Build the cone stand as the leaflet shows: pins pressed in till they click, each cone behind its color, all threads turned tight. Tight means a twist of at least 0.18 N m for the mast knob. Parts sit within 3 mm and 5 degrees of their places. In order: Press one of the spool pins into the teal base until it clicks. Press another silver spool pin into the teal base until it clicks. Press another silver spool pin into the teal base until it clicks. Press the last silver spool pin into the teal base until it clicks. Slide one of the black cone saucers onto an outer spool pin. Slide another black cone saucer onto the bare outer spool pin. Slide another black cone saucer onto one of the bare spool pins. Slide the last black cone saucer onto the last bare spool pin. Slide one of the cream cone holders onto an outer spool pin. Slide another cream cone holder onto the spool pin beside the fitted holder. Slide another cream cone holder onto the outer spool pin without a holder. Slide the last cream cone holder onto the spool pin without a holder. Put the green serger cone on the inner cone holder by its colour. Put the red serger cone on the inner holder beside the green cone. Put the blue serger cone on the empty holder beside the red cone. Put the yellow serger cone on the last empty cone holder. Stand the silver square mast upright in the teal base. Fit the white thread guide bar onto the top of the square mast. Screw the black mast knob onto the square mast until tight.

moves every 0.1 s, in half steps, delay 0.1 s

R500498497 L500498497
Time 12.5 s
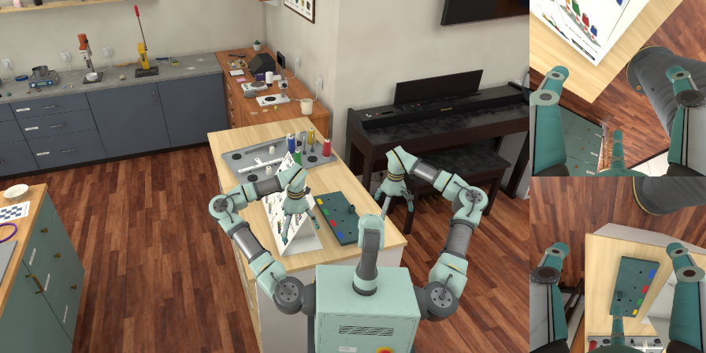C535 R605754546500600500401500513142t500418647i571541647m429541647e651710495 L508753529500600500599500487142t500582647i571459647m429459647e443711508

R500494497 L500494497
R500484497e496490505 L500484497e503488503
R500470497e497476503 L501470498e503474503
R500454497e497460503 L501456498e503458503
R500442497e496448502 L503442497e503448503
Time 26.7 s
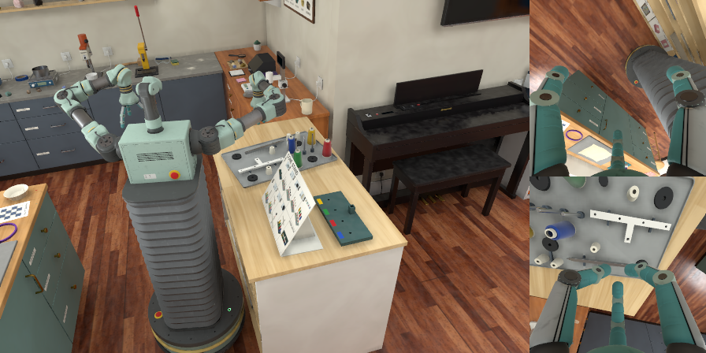C535 R480742735500600500400500498024t500480646i517510646m483510646e499688667 L316713707500600500600500502142t500582647i571459647m429459647e255671677

R572526494
R572528494
R572528494
R572526494
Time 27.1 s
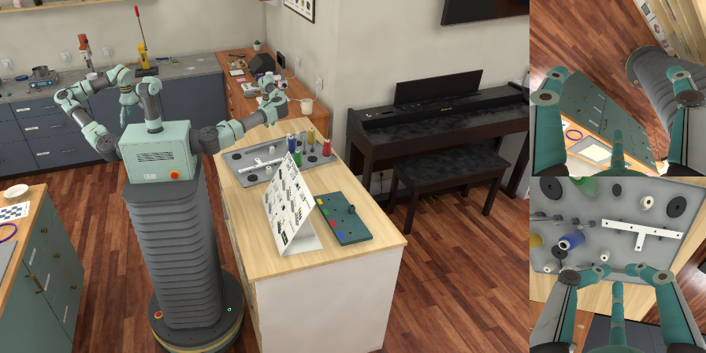C535 R492747735500600499400500498024t500480646i517510646m483510646e501691665 L316713707500600500600500502142t500582647i571459647m429459647e255671677

R572526494
R572526494501500498500
R572528494
R569530495
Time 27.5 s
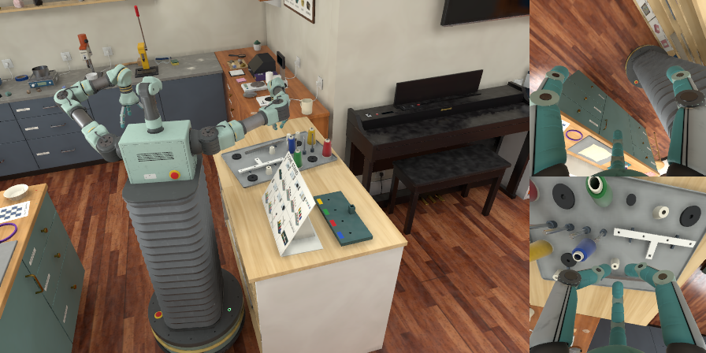C535 R504752734500600500400500498024t500480646i517510646m483510646e502693663 L316713707500600500600500502142t500582647i571459647m429459647e255671677

R565536494
R553546495
R542556496
R525558498
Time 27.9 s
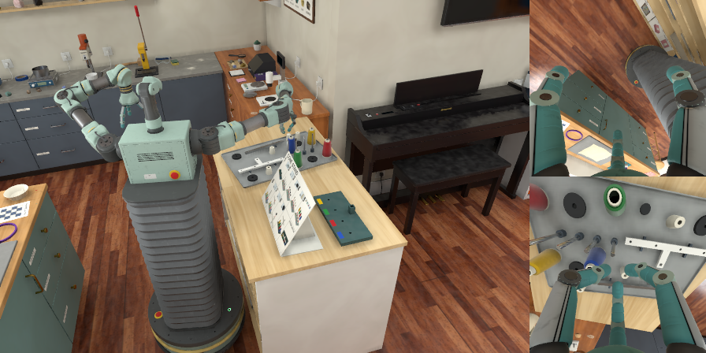C535 R514759734500600500400500498024t500480646i517510646m483510646e502696664 L316713707500600500600500502142t500582647i571459647m429459647e255671677

R511554496
R503536497
hold
hold
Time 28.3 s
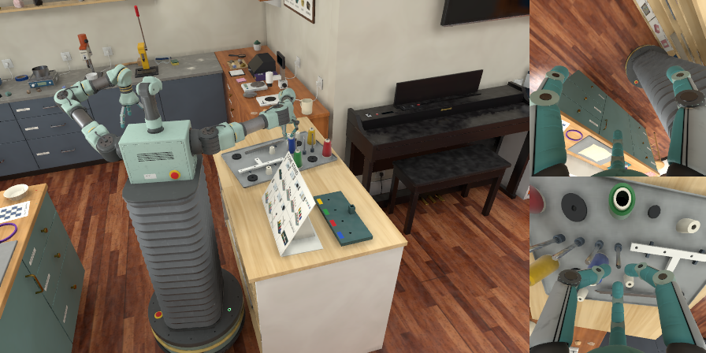C535 R517767734500600500400500498024t500480646i517510646m483510646e502701664 L316713707500600500600500502142t500582647i571459647m429459647e255671677

hold
R497498497
hold
R497500497
R495516496
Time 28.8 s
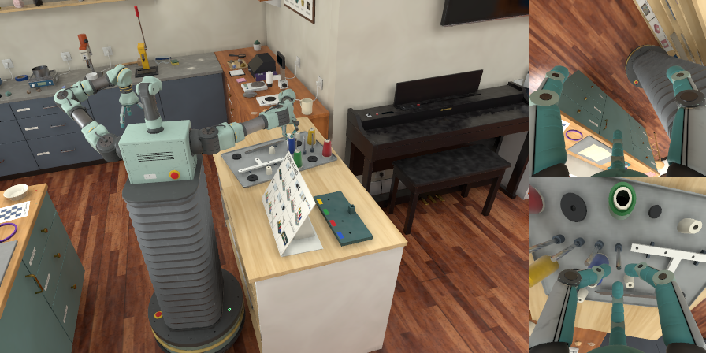C535 R517768734500600500400500498024t500480646i517510646m483510646e502701664 L316713707500600500600500502142t500582647i571459647m429459647e255671677

R495534496t500504500i497498500m503498500
R497548495i496498500m504498500
R498550496t500505500i496498500m504498500
R497534497t500504500i496498500m504498500
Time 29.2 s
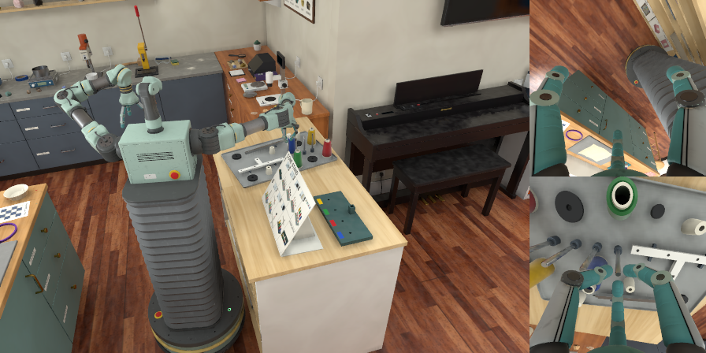C535 R517773733500600500400500498017t500484646i515509646m485509646e502703665 L316713707500600500600500502142t500582647i571459647m429459647e255671677

Rt500504500i496498500m504498500
R497504497t500504500i496497500m504497500
Rt500505500i496497500m504497500
Rt500505500i496497500m504497500
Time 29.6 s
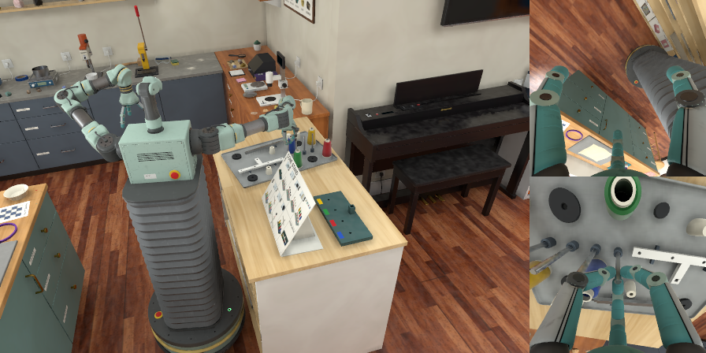C535 R517777734500600500400500498008t500488647i511506647m489506647e502705665 L316713707500600500600500502142t500582647i571459647m429459647e255671677

Rt500508496i489494494m511494494
R498494496t500516490i479488484m521488484
R497476497t500522484i471483475m529483475
R497450497i472484476m528484476
R499414494i473485478
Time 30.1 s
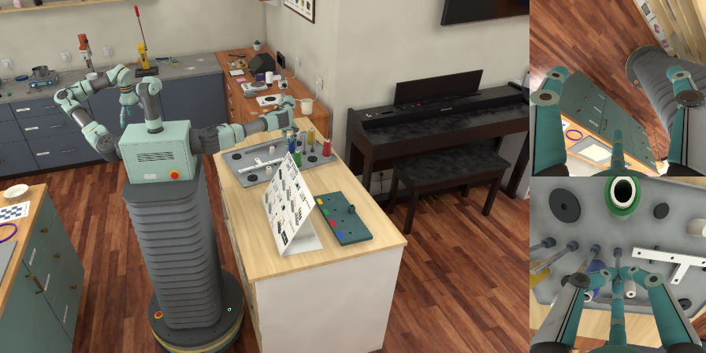C535 R517777733500600500400500498003t500491646i509505646m491505646e502705665 L316713707500600500600500502142t500582647i571459647m429459647e255671677

R500388487t500521486
R506372471
R510370454
R520386428
